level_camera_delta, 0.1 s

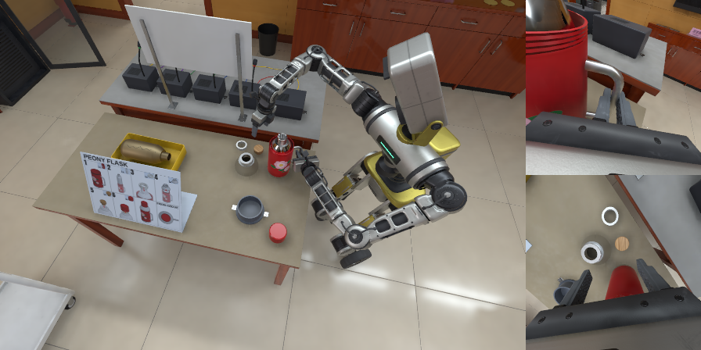R 8 867 793, -14 99 3, 61 6 79, 80. L 198 979 745, -17 34 92, 98 0 18, 12. Base. Camera 1089, 2 85 53, 100 -2 0

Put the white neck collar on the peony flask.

R470537521497518497500 L500500500500500500488 B500500500
